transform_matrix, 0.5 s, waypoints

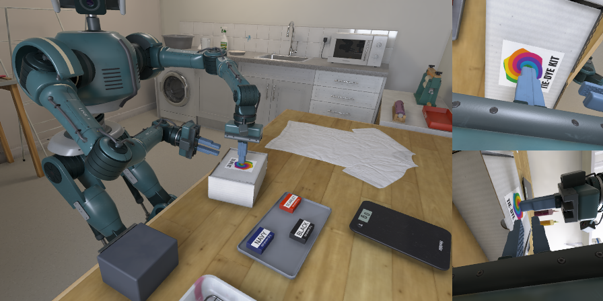R 460 -6 118, 99 3 -17, 17 2 99, 14. L 549 -1 99, 0 -1 -100, -100 -2 0, 0. Base. Camera 755 -752 506, -30 85 -44, 94 34 3
right matrix: -0.033 0.169 0.985 0.460 0.999 0.017 0.031 -0.006 -0.011 0.985 -0.170 0.118; gripper: 0.014
left matrix: 0.019 -1.000 0.003 0.549 -1.000 -0.019 -0.011 -0.001 0.012 -0.003 -1.000 0.099; gripper: 0.000
base: 0.000 0.000 0.000

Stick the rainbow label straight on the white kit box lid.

right matrix: -0.034 0.169 0.985 0.460 0.999 0.017 0.031 -0.006 -0.011 0.985 -0.170 0.118
left matrix: 0.019 -1.000 -0.004 0.549 -1.000 -0.019 -0.008 -0.002 0.008 0.004 -1.000 0.087
